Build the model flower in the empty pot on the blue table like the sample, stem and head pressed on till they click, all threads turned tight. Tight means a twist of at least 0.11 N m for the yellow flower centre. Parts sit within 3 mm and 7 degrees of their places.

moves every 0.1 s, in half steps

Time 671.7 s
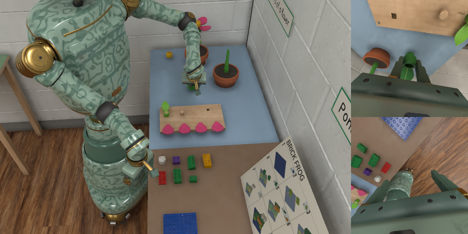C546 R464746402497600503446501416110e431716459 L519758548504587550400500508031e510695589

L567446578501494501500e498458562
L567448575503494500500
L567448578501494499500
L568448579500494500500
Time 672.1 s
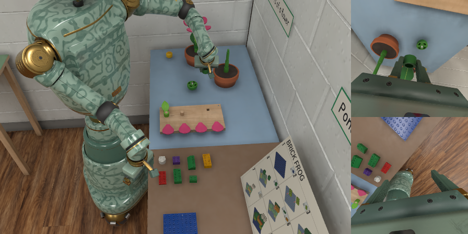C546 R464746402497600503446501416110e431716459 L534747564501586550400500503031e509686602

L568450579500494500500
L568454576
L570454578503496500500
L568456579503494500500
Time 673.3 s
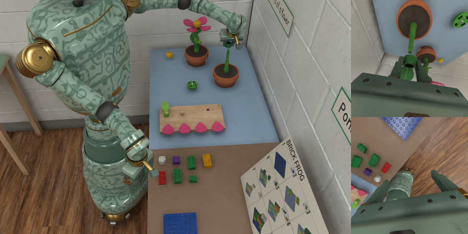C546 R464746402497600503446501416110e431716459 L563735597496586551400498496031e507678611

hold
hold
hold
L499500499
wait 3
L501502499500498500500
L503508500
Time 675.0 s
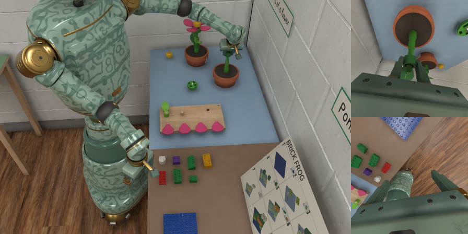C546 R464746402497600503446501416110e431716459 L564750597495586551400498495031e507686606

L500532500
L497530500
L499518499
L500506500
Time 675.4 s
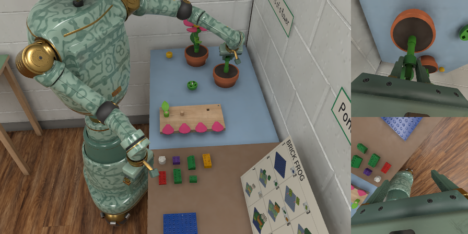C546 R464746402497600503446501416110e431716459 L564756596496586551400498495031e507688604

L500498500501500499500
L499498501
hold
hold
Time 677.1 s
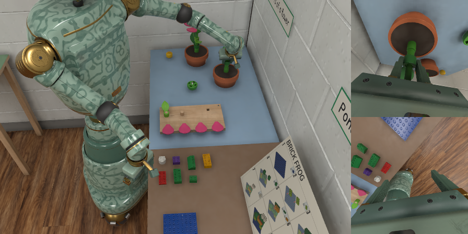C546 R464746402497600503446501416110e431716459 L564764597496586551400498495031e507691602

L499534499
L500524500
L500516500
hold
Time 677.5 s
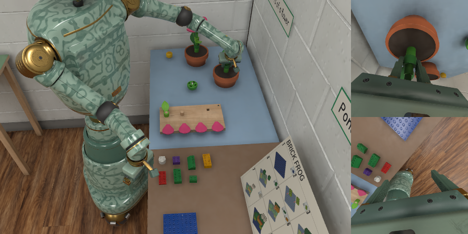C546 R464746402497600503446501416110e431716459 L564768597496586551400499495031e506694599

L499502499
hold
hold
L500500500499500501520
hold
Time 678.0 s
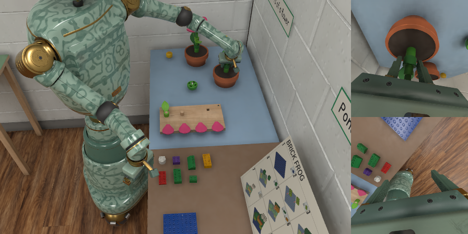C546 R464746402497600503446501416110e431716459 L564769597496586551400499495040e506694599

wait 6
L499498501
hold
hold
hold
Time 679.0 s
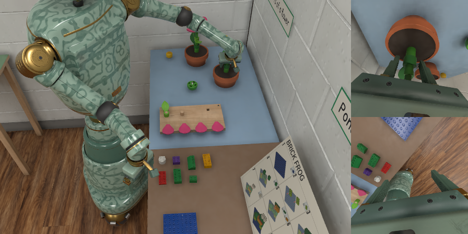C546 R464746402497600503446501416110e431716459 L564768597496586551400498495051e506694599

L500468483
L502436463
L503420453
L498426453
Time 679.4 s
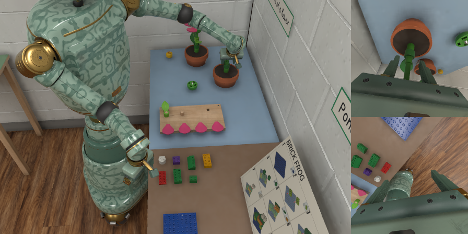C546 R464746402497600503446501416110e431716459 L564756589496586551400499495051e508691600

L476452455
L451484456500498500500
L430508449
L417516440500496500500
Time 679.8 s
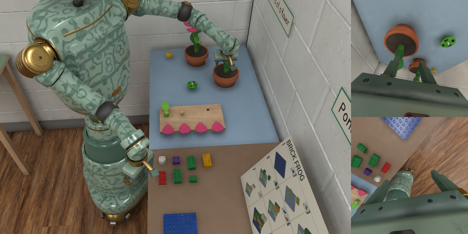C546 R464746402497600503446501416110e431716459 L553753579497586551400499494051e508689602

L410520435
L410520435
L410522435499496501500
L410522435
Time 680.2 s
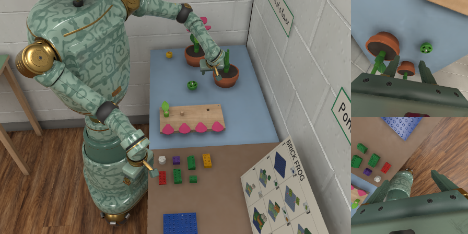C546 R464746402497600503446501416110e431716459 L537757567496586551400500492051e507691601

L410522435500496500500
L411522434
L409522433499496501500
L410522435499496501500
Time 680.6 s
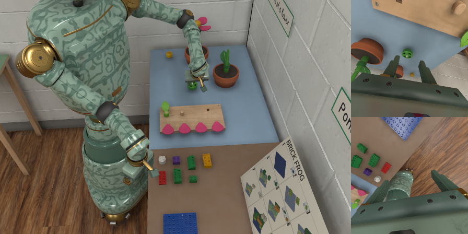C546 R464746402497600503446501416110e431716459 L516762552495586550401500490051e508695595

L411520437
L411522437500498500500e499532443
L414522437500496500500e494536439
L414524437e492534437
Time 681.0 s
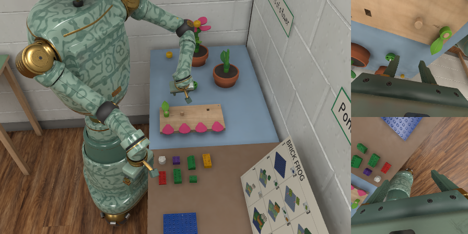C546 R464746402497600503446501416110e431716460 L498767539494586550401501488051e508702583

L414526437e487534432
L417530440499498499500e480538434
L434540453
L457546470499498501500
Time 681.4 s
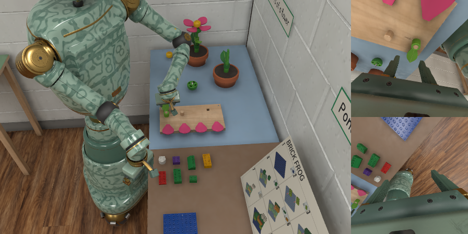C546 R464746402497600503446501416110e431716460 L483774528494586550401501487051e504709569

L480532486499498501500
L493512496
hold
hold
L499518501
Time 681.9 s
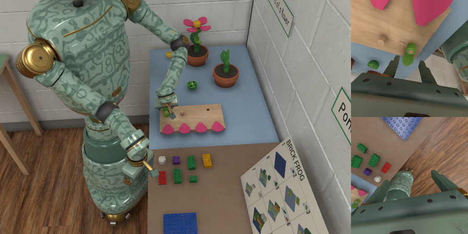C546 R464746402497600503446501416110e431716460 L481777527494587550401501486051e501712568

L499536501500502500500
L499544501
L501542501
L500530500
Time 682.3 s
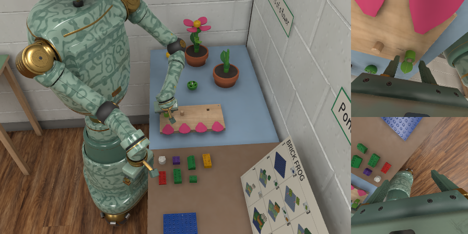C546 R464746402497600503446501416110e431716460 L481786527494586550401501487051e497717567

L500518500
hold
hold
hold
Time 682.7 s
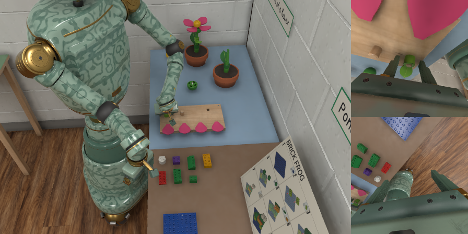C546 R464746402497600503446501416110e431716460 L481788527494586550401501487051e496718567

L500500500500500500460
L500500500500500500460
L499500501500500500460
L499498501500500500490
L499498501500500500490
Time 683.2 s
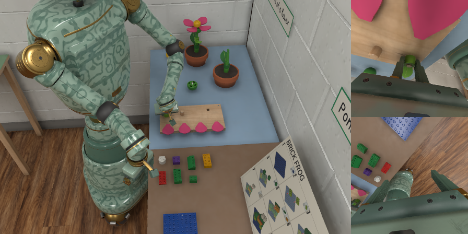C546 R464746402497600503446501416110e431716460 L481788527494586550401501487026e496718567

L499500501500500500490
Le492504503
hold
hold
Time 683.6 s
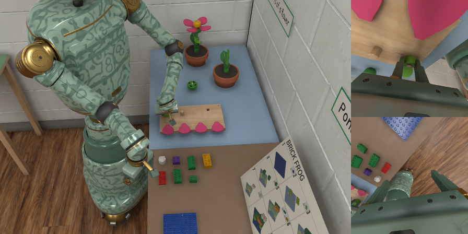C546 R464746402497600503446501416110e431716459 L481788527494587550401501487027e495718568

hold
hold
L499476501
L499452501
L503436506500494500500
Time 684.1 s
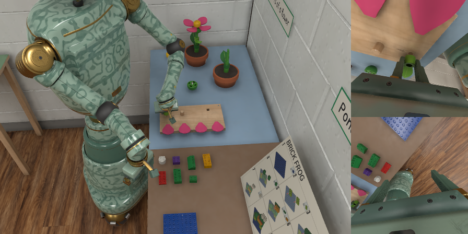C546 R464746402497600503446501416110e431716459 L481783527494587549401501487027e497716568

L510432513500484500500
L530428532501458501500
L549430550501432501500e541440578
L564434564500416503500e529436603
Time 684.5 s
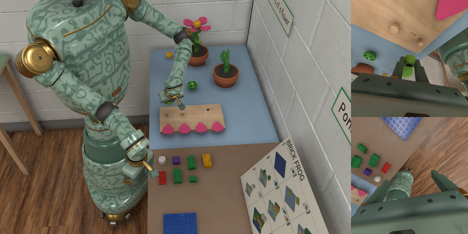C546 R464746402497600503446501416110e431716459 L487769533481587546408501460027e506705578

L569438569500412503500e515432611
L575440569501410501500e505428610
L576444568501410501500e494430602
L578446566501412501500e484432595
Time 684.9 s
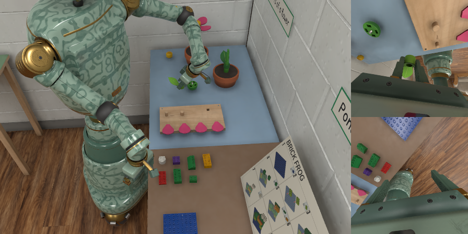C546 R464746402497600503446501416110e431716459 L502757547456586525451501413027e508691600

L579448568499412501500
L582450568499412501500
L585450568499412501500
L586452566500412500500
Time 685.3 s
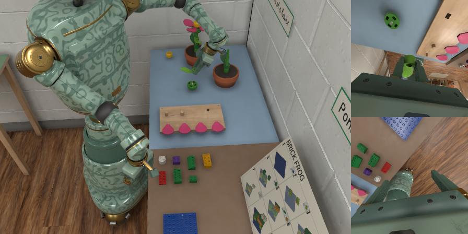C546 R464746402497600503446501416110e431716459 L520746561449585493513500401027e503677616

L588452567500412500500
L589454569499412501500
L592456572499410501500
L591460570500410500500
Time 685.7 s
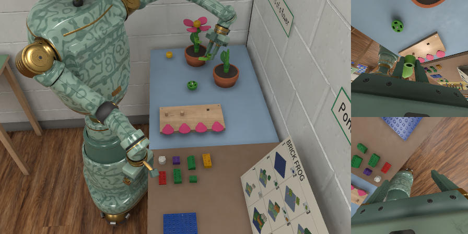C546 R464746402497600503446501416110e431716459 L539737575462585463571501429027e497667625

L591464570499410499500
L591470570499412499500
L586478566499416499500
L566500552500434500500
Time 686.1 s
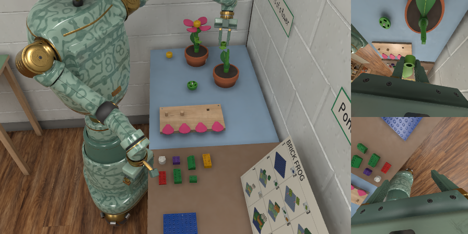C546 R464746402497600503446501416110e431716459 L558730590492585448599500486027e494662628

L542520534500456500500
L519522515500478500500
L506510503
L499502499
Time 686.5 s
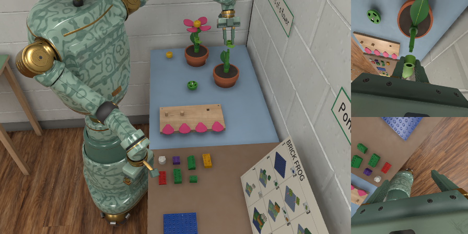C546 R464746402497600503446501416110e431716459 L564733594503585447600501507027e494662628

hold
L499500499500500500500
hold
L499502499
L499508499499500501500
L499518499
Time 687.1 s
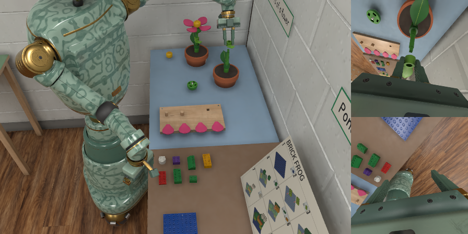C546 R464746402497600503446501416110e431716459 L564734594503585447600501507027e494663628

L499526499
L499532501
L499534501
L500528500
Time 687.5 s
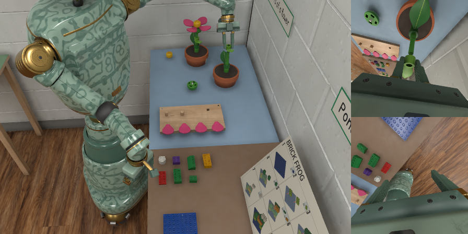C546 R464746402497600503446501416110e431716459 L564739594503584446600501507027e495666627

L500530500
L500534500
L499538501
L499540501
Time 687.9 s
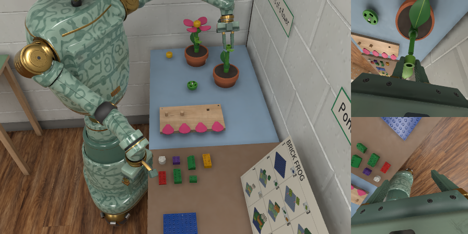C546 R463746402497600503446501416110e430716459 L564740594504583444600500507027e495667626

hold
hold
hold
hold
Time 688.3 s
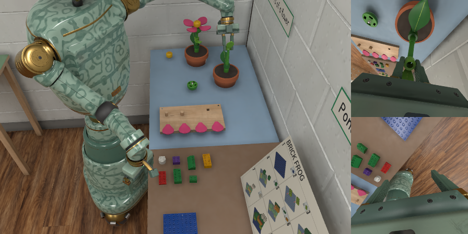C546 R464746402497600503446501416110e431716459 L563743595503584445600501507027e496668626

L500500497
L500484497
L498470496
L498458496
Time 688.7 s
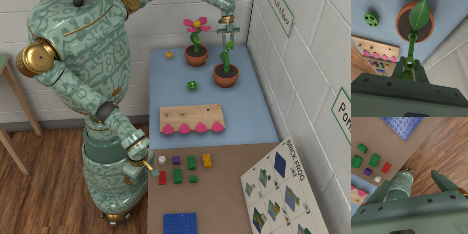C546 R464746402497600503446500416110e431716459 L564741595502585447600502507026e495666627

L500460497
L500470500
L499482501
L499492501
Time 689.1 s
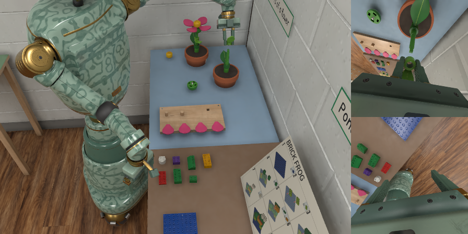C546 R464746402497600503446501416110e431716459 L564734594503585447600501507026e494663628

hold
hold
L500506494513492504500
L498514490521486507500
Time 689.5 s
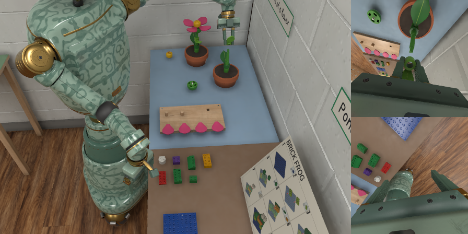C546 R464746402497600503446501416110e431716459 L563734594503586449600502509026e494663628

L498520490517490505500
L500526497
L500534500
L499534501
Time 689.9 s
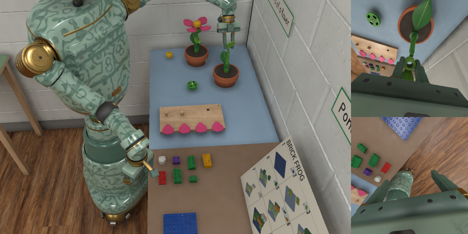C546 R464746402497600503446501416110e431716459 L564739593503590456599504514027e495665627

L499530501501500499500
L499534501
L499536501
L496538502
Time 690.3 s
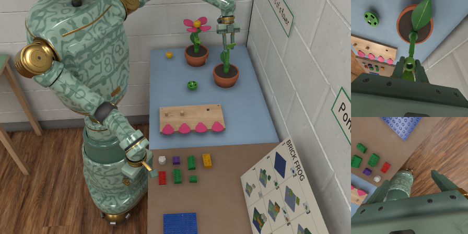C546 R463746402497600503446501416110e430716459 L564740593505589456599502514027e495665627

hold
hold
hold
L497520500
L497506500
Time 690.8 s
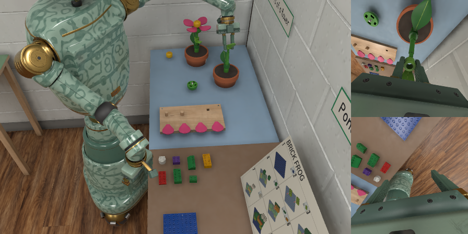C546 R463746402497600503446501416110e431716459 L564740593505590456599502514026e495665627

L499502501
hold
L497500500
hold
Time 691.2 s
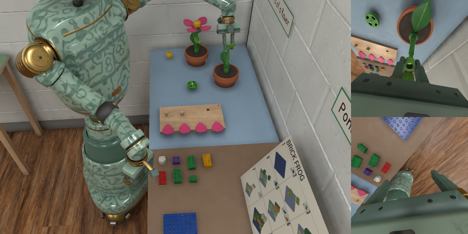C546 R464746402497600503446501416110e431716459 L563740593504590456599503514026e495665627

L497500500
L497500497
hold
L500500497
hold
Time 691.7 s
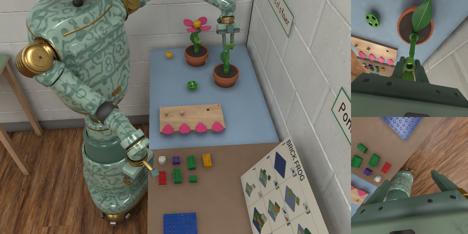C546 R464746402497600503446501416110e431716459 L563740593503590457599503514026e495664627

L503500497
L503500500
hold
L501500501
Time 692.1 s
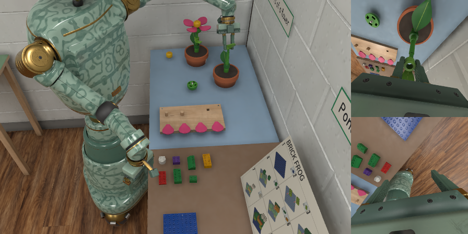C546 R464746402497600503446501416110e431716459 L563740593503590456599503514026e495665627

L500500503
hold
L496500502
hold
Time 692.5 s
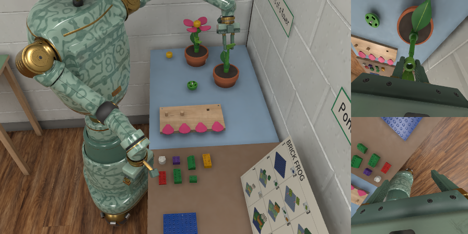C546 R464746402497600503446501416110e431716459 L563740593503590456599503514026e495665627

L496500499
L497500497
hold
L500500497
L501500496
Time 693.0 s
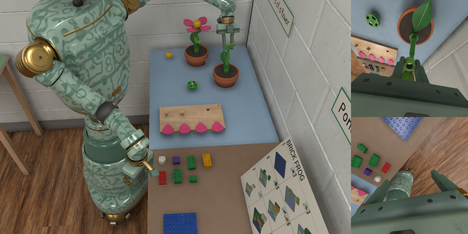C546 R464746402497600503446501416110e431716459 L563740593503590457599503514026e494664627

L501500499
L501504499
L500518500
L500532500
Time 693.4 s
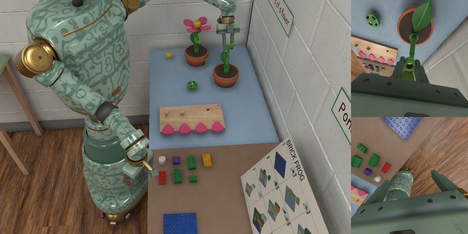C546 R464746402497600503446501416110e431716459 L563740593504590456599503514026e495665627

L500536500
hold
hold
L501520499
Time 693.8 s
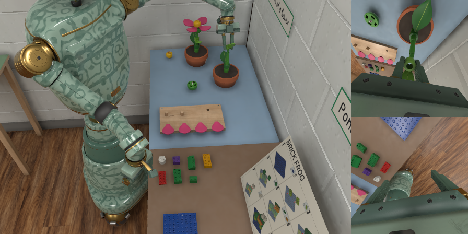C546 R463746402497600503446501416110e430716459 L563740593505589456599502514026e495665627

L500506497
L500490497
L500474497
L499464499
